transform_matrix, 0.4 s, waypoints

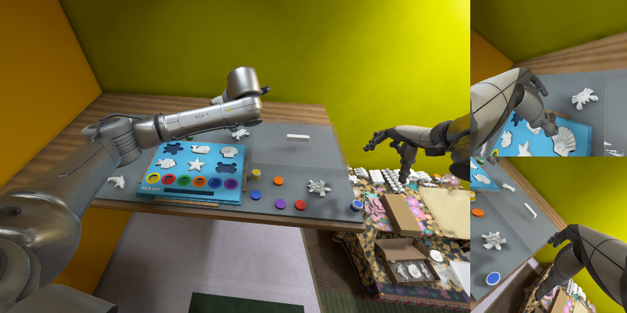R 618 -270 138, 2 1 -100, 88 48 2, 104, tips 9 -10 133, 26 112 135, 6 113 135, -11 43 71. L 703 212 106, 1 1 -100, -63 -78 -2, 27, tips 15 -21 122, 17 -80 123, 7 -47 80, -11 -43 72. Base. Head 15 46. Camera 116 20 574, 68 18 -71, 26 -96 0
right matrix: -0.479 0.878 0.023 0.618 0.878 0.479 0.009 -0.270 -0.003 0.025 -1.000 0.138; gripper: 0.104; thumb: 0.009 -0.010 0.133; index: 0.026 0.112 0.135; middle: 0.006 0.113 0.135; ring: -0.011 0.043 0.071
left matrix: 0.780 -0.625 0.014 0.703 -0.625 -0.780 0.011 0.212 0.004 -0.018 -1.000 0.106; gripper: 0.027; thumb: 0.015 -0.021 0.122; index: 0.017 -0.080 0.123; middle: 0.007 -0.047 0.080; ring: -0.011 -0.043 0.072
base: 0.000 0.000 0.000
head: 0.268 0.801

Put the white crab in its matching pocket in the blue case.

right matrix: -0.483 0.875 0.032 0.618 0.875 0.483 0.011 -0.269 -0.006 0.033 -0.999 0.138; index: 0.025 0.112 0.135; middle: 0.007 0.113 0.135
left matrix: 0.819 -0.574 0.014 0.708 -0.574 -0.819 0.022 0.209 -0.002 -0.026 -1.000 0.106; gripper: 0.026; index: 0.018 -0.081 0.123; ring: -0.011 -0.043 0.071
base: 0.000 0.000 -0.001
